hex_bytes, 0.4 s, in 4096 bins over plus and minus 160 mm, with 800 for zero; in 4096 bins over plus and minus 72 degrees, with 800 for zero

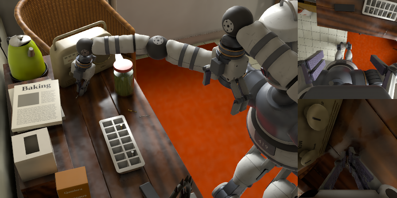R -278 911 1062, -21 97 8, 90 22 -38, 7. L 203 601 671, 0 100 0, -52 0 85, 120. Camera 930, 1 67 74, 100 -1 0

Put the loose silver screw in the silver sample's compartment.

7CE8AE7CB7B27FE7FFF5B800800800800800800001
